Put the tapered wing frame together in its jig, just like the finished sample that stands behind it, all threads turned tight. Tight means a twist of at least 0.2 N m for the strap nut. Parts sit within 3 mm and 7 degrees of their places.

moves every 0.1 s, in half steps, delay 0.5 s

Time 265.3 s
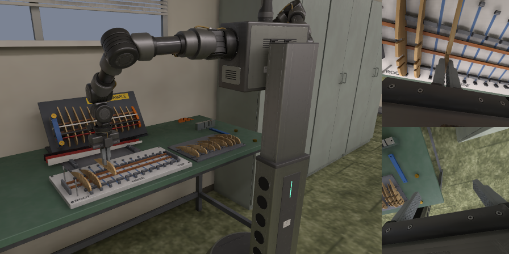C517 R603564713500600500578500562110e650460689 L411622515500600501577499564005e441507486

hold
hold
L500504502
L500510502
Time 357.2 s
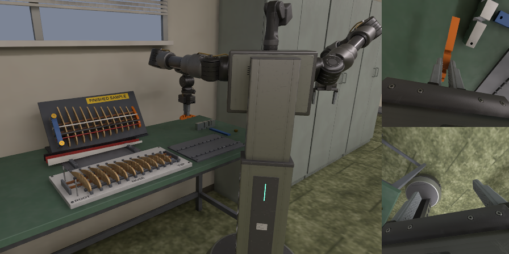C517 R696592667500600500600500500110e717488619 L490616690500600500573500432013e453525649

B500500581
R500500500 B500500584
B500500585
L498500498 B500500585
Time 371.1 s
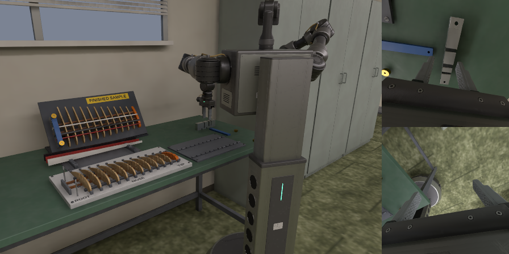C517 R645592702500600500592500538110e683487666 L526624700500600500441500580046e497532651

hold
L494512497
L488524497500498500500
L486536497
L490540499500498500500
L496536500
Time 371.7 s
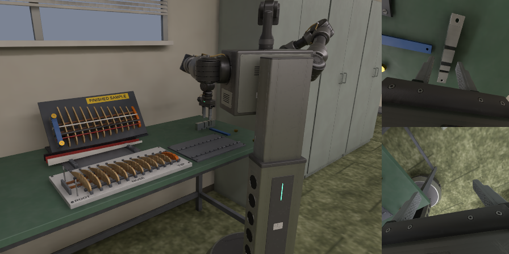C517 R645592702500600500592500538110e683487666 L526624701500600500437500578046e499533651

L500526500
L502512500
hold
hold
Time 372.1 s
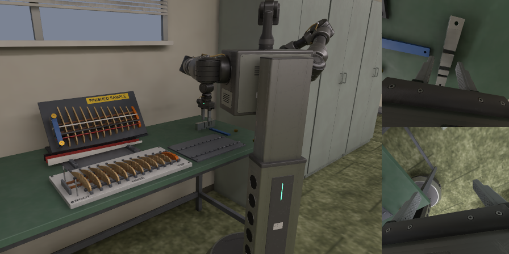C517 R645592702500600500592500538110e683487666 L524629701500600500437500577046e498536651

L498500500500500500460
L498500500500500500460
L500500500500500500460
L500500498
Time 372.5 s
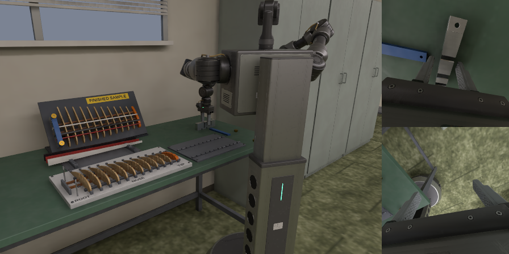C517 R645592702500600500592500538110e683487666 L524634701500600500436500577046e499540651

L500500498500500500469
hold
hold
hold
hold
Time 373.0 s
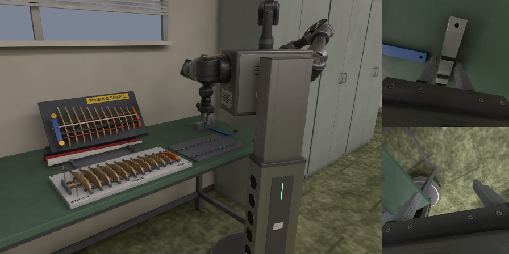C517 R645592702500600500592500538110e683487666 L524634701500600500436500577031e499540651

hold
L500486500
L496472496
L482462478500504500500
L464464454500510500500
L443472430500516500500e397466469
L430480413500520500500e386468458
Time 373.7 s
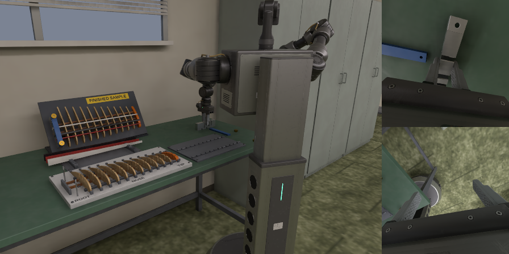C517 R645592702500600500592500538110e683487666 L524634701500600500436500577024e499540651

L423486404500524500500e385472448
L426486402500524500500
L426488402498522500500
L426488402498522500500
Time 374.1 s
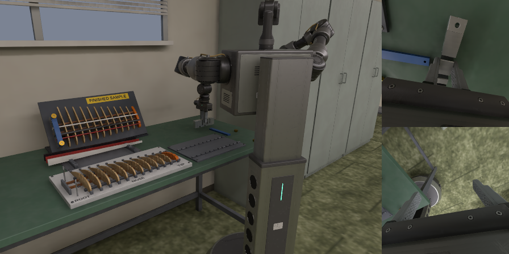C517 R645592702500600500592500538110e683487666 L519628695500600500440500580024e491536649

L426488402498522500500
L427488402500524500500e417484423
L428488400500524500500e422484418
L428488400500522500500e426484412
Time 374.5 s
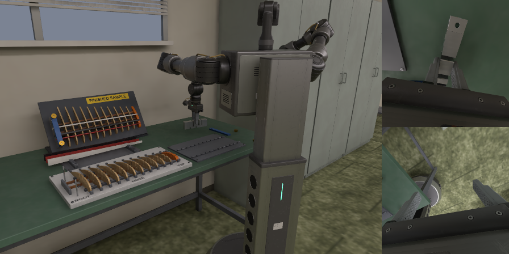C517 R645592702500600500592500538110e683487665 L505626676500600501453499588024e468530640

L430488400498522500500
L428488400498522500500
L430488400498522500500
L430488400498522500500
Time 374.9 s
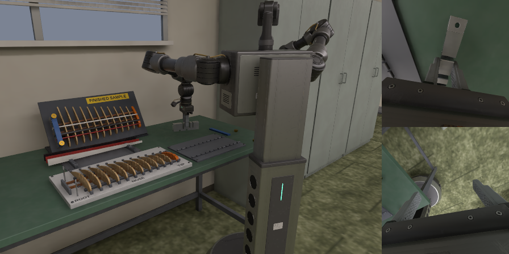C517 R645592702500600500592500538110e683488665 L490624657500600501468499595024e450528626

L430488400500522500500
L432488401500522500500
L432488399500522502500
L432488399498522502500
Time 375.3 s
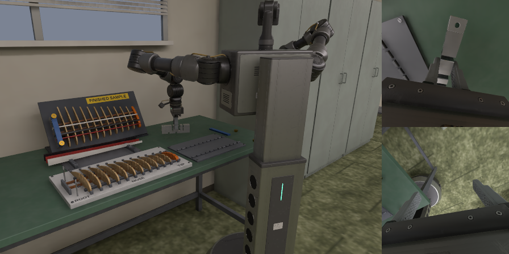C517 R645592702500600500592500538110e683487666 L476622637500600500482500598024e435526607

L434488399498522500500
L434488399498522500500
L436488399500522500500
L436490399500522500500
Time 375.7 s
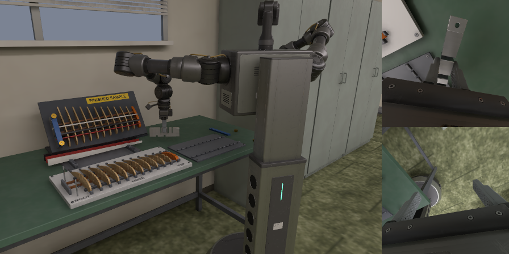C517 R645592702500600500592500538110e683487666 L462620618501600501498499600024e425527581

L436488399500522500500
L434488397500522500500
L434488395498522502500e546474388
Re500498500 L436488399500522502500e546456406
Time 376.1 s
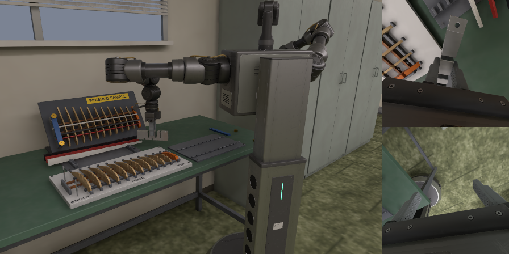C517 R645592702500600500592500538110e683487666 L448618597500600500514500599024e422531551

L436486399500522502500e548444418
L436486397500522500500e547438432
L436486395500522500500e543430448
L436486397500522500500e541442454
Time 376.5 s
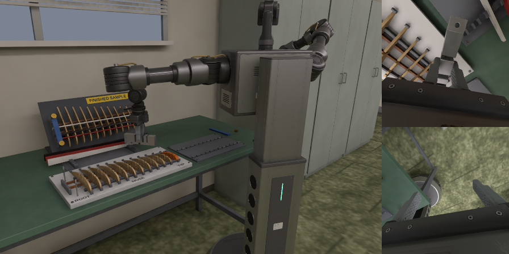C517 R645592702500600500592500538110e683487666 L435617577501600501529499596024e429536522

L436486397500522502500
L438488397500522502500
L440488395500522500500
L440488395500522500500
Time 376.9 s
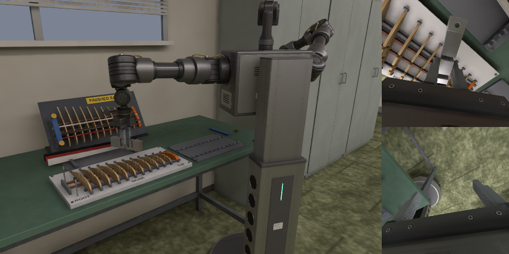C517 R645592702500600500592500538110e683487666 L422615557501600500543499590024e438526505

L440488395498522500500
L440488397498522502500
L440486397500524502500e495496506
L444486398500522502500e489502511
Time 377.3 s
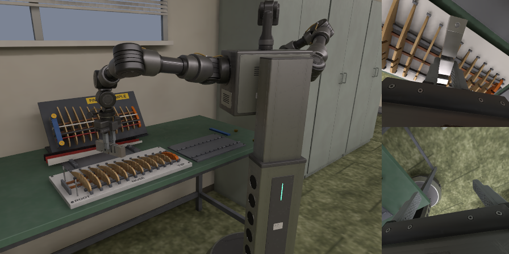C517 R645592702500600500592500538110e683487666 L409613536500600500557499582024e446517497

L451490411500518500500e482502520
L461496428500516500500
L476506459
L492514483498504502500
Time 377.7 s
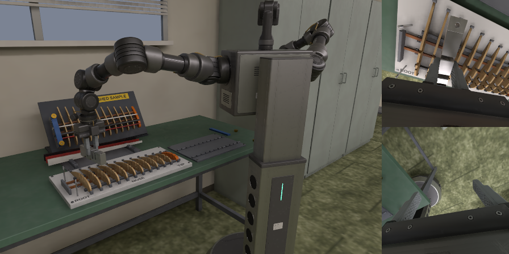C517 R645592702500600500592500538110e683487666 L397611515501600500569500573024e448513496

L500512500
hold
hold
hold
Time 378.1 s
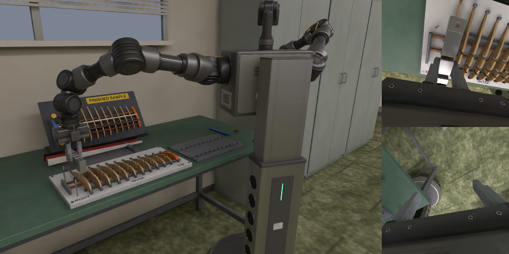C517 R645592702500600500592500538110e683487666 L387610498501600501578499563024e445514499

hold
hold
hold
hold
hold
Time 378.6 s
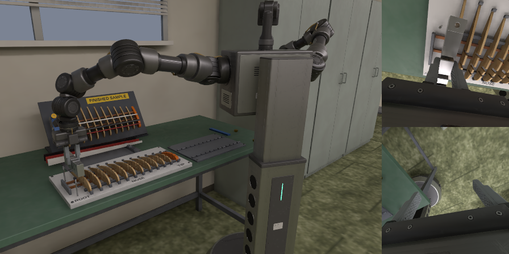C517 R645592702500600500592500538110e683487666 L387612498500600500578500563024e444515500

L499496492
L496496483
L490496477
L488498475500498500500
L490498477
L493496485
L497496492
hold
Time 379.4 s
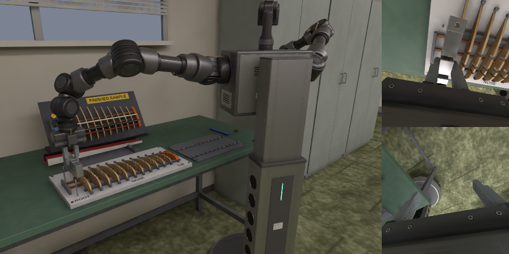C517 R645592702500600500592500538110e683487666 L386612495500600500578500563024e443516500

L502502500
L502508500
L502510500
L500508500
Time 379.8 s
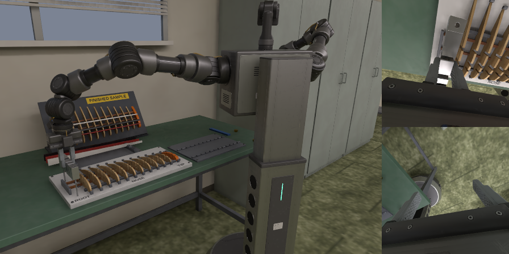C517 R645592702500600500592500538110e683487666 L384613491500600500577500563024e442517502

L502504500
hold
L502496500
hold
